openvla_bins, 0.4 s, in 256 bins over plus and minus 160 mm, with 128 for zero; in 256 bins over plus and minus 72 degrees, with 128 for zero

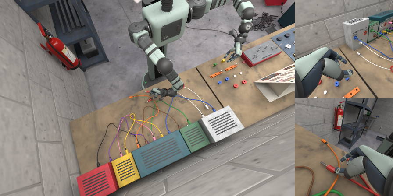R 34 -13 1122, -45 57 69, -55 -78 29, 12, tips 12 22 104, 13 57 105, 5 37 62, -8 34 55. L 548 -269 953, -49 48 73, -33 -87 36, 12, tips 12 -22 104, 13 -57 105, 6 -36 62, -8 -34 55. Base. Camera 1092, -8 -35 -93

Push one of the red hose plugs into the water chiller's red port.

125 141 141 128 129 129 38 128 128 128 128 128 128 128 128 128 128 128 128 128 128 128 128 128 128 39 128 128 128 128 128 128 128 128 128 128 128 128 128 128 128
